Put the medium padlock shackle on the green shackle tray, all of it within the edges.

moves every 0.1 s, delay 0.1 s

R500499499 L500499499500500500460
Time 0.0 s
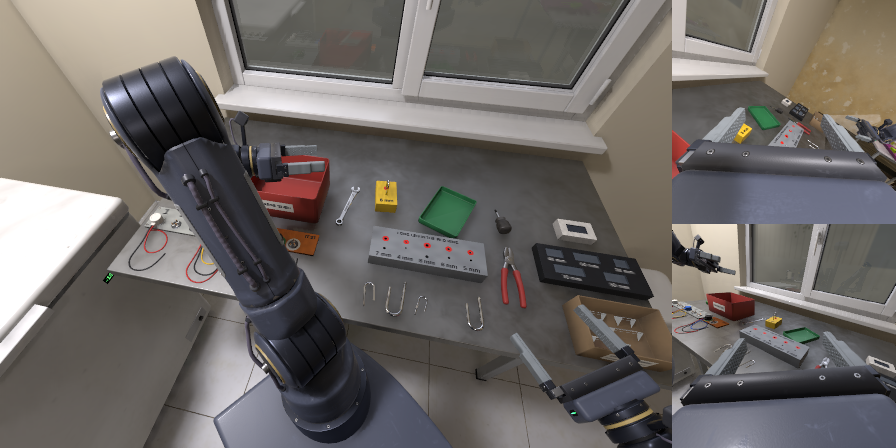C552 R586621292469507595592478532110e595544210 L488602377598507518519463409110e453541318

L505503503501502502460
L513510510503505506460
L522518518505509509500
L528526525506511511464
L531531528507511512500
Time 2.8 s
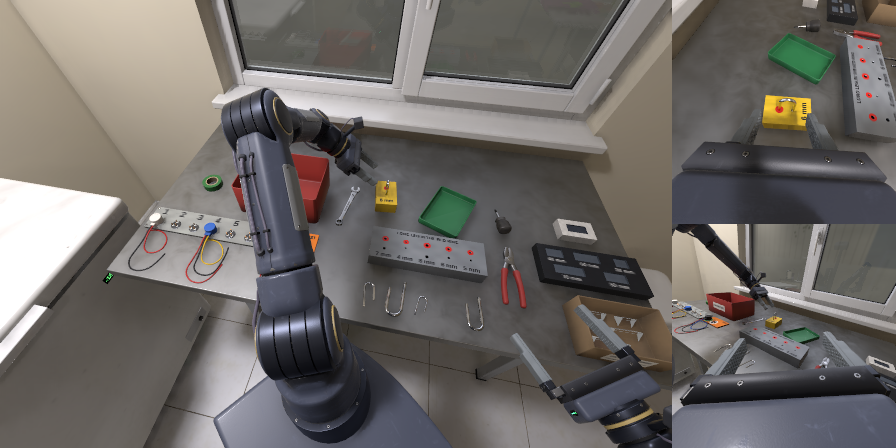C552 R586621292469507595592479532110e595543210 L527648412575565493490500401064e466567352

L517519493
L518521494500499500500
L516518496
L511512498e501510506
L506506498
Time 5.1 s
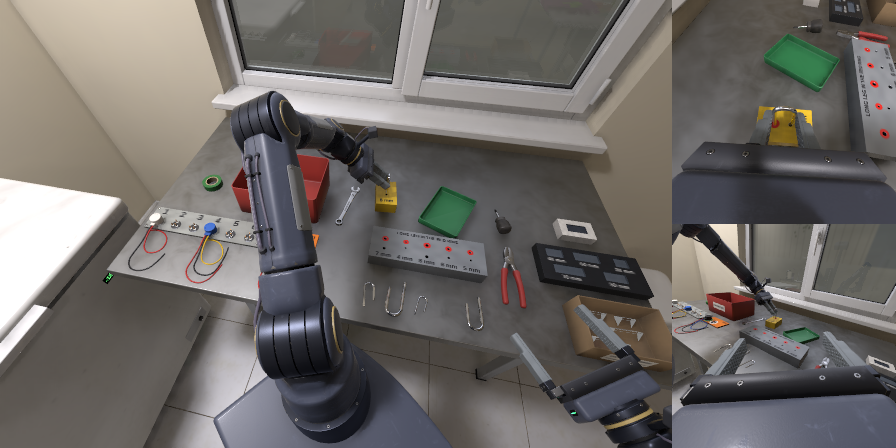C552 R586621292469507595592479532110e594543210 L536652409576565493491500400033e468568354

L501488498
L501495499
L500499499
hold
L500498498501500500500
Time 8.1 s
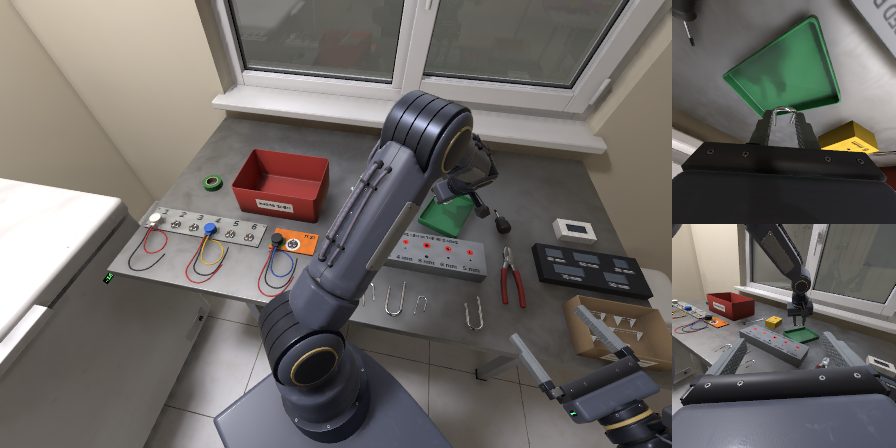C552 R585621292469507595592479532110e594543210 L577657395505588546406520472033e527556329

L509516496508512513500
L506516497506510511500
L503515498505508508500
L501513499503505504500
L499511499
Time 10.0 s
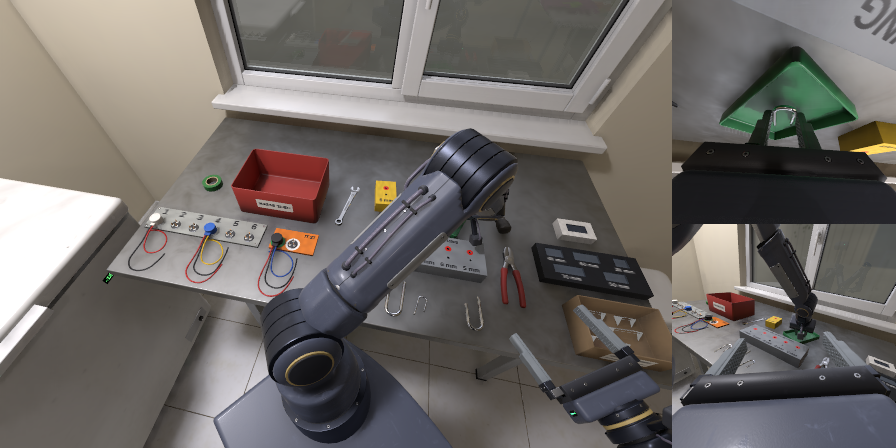C552 R585621292469507595592479532110e594543210 L581669394497581558400500495041e541566323

hold
hold
L499494498501500500500
L499484497503500500500
L500472493505500500500
L500462488506500500500
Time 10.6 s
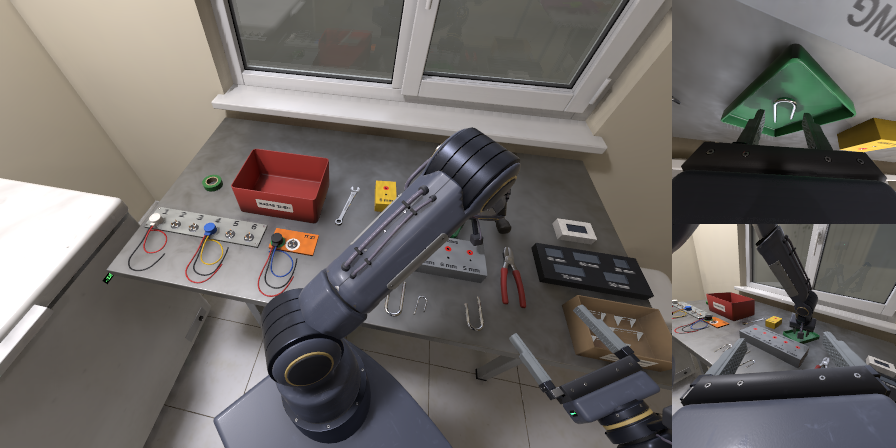C552 R585621292469507595592479532110e594543210 L581666393497580560400500495054e541564321

L500458483507500501500
L500458480507499501500
L501463479506499500500
L500468480505500500500
L500479485
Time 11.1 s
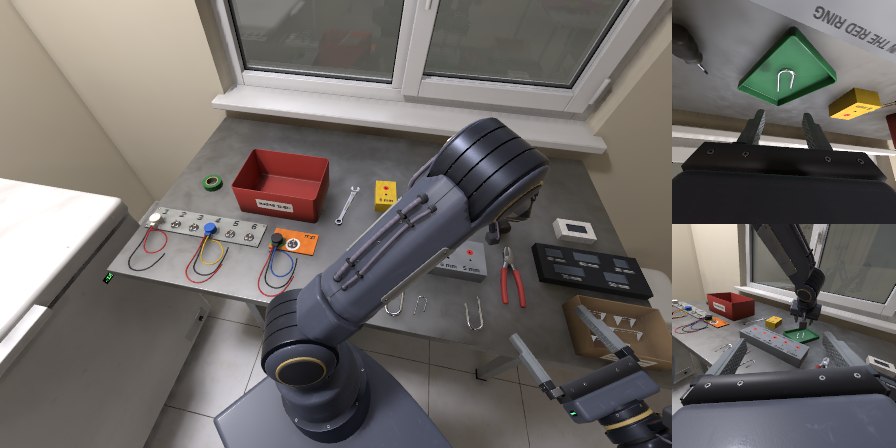C552 R585621292469507595592479532110e594543210 L582646385496573568400501494054e537552308

L499490493502500500500
hold
L499500500
hold
hold
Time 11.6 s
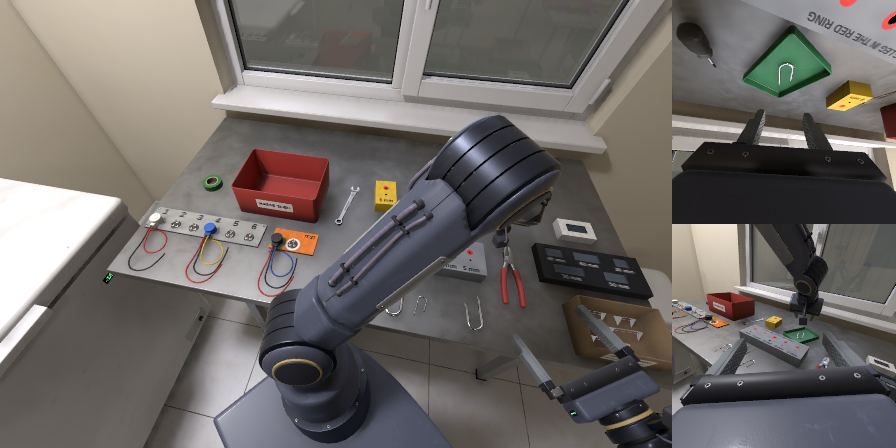C552 R585621292469507595592479532110e594543210 L582641381497571571400501495054e535549304

hold
hold
hold
hold
hold
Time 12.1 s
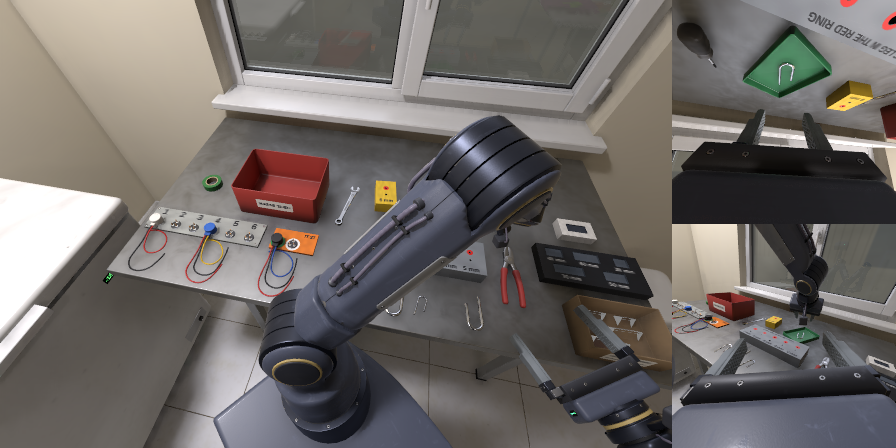C552 R585621292469507595592479532110e594543210 L582641381497571571400501495054e535549304

hold
hold
hold
hold
hold
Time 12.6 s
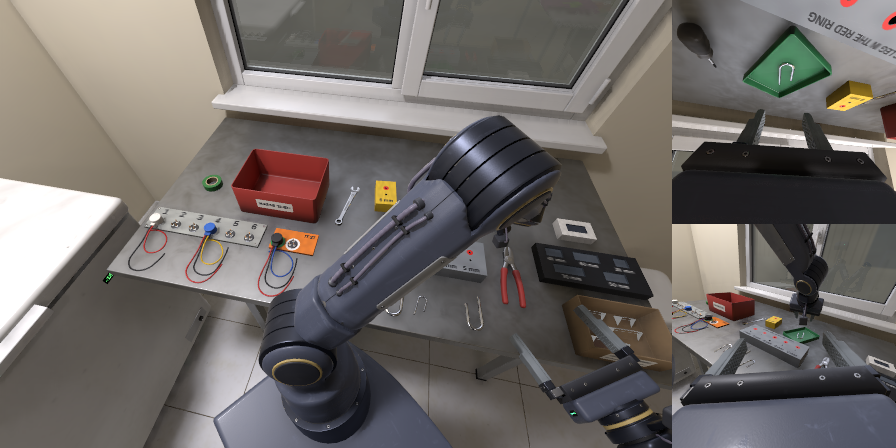C552 R585621292469507595592479532110e594543210 L582641381497571571400501495054e535549304

done
